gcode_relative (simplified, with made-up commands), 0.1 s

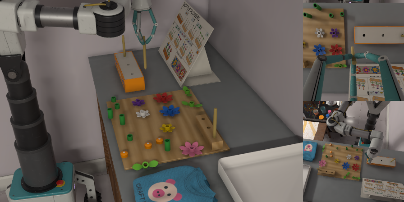R 539 46 1036, 0 0 -100, 41 91 0, 7, tips 0 -9 198, 9 5 198, -9 5 198. Base. Camera 401 -1555 1709, 8 85 -52, 99 -13 -5

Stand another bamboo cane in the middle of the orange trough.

G91 G1 X-9.7 Y21.2 Z-1.6 A0.0 B0.0 C0.0 S0.0
